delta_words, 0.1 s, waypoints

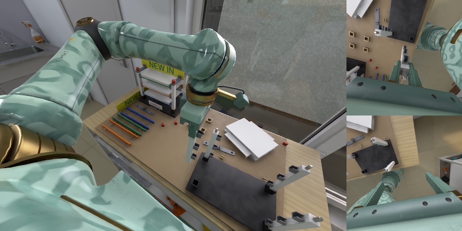R 410 230 -10, 0 100 -1, 82 0 -57, 110. L 62 299 237, 0 100 0, -49 0 -87, 20. Base. Head 34 45. Camera 641, 0 71 71, 100 0 0

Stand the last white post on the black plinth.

R near 1 tipaway 0 L right 13 up 1 near 25 ccw 1 close 19
